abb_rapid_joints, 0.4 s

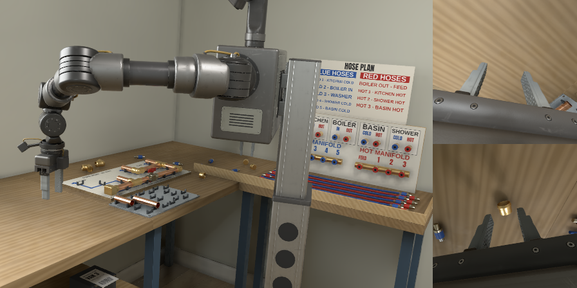R joints 91 109 -122 86 -59 2 -27, 143 -737 46, 0 0 -100, -100 -9 0, 42. L joints 92 29 -115 82 -66 5 -36, 580 278 92, 0 0 -100, 2 -100 0, 60. Torso joints 775. Base. Camera -145 1444 542, 20 -96 -20, -97 -21 7
T_ROB_R: MoveAbsJ [90.6,108.7,-121.8,85.7,-58.9,2.2,-27.5], vmax, fine, tool0;
T_ROB_R: g_MoveTo 42.2;
T_ROB_L: MoveAbsJ [91.9,29.3,-114.9,81.6,-66.4,5.0,-35.7], vmax, fine, tool0;
T_ROB_L: g_MoveTo 60.2;
Set_torso [775.4];
Set_base [0.0,0.0,0.0];

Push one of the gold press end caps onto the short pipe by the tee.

T_ROB_R: MoveAbsJ [92.3,105.0,-133.2,82.6,-49.2,4.4,-25.6], vmax, fine, tool0;
T_ROB_L: MoveAbsJ [92.0,29.4,-114.9,81.7,-66.3,4.9,-35.7], vmax, fine, tool0;
